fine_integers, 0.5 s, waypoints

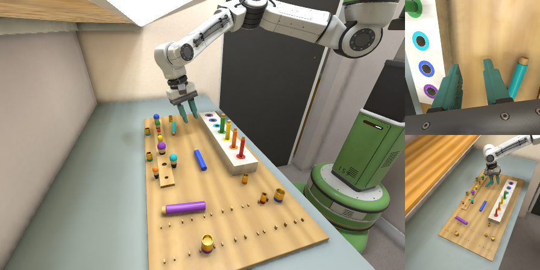R 897 -83 1000, -27 8 -96, 95 17 -26, 32. Camera 1030 531 1293, -24 -83 -51, -96 28 1
89722,-8300,100027,-18664,-21848,1685,3199

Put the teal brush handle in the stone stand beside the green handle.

96016,-11138,97202,-25099,-21288,3284,3199
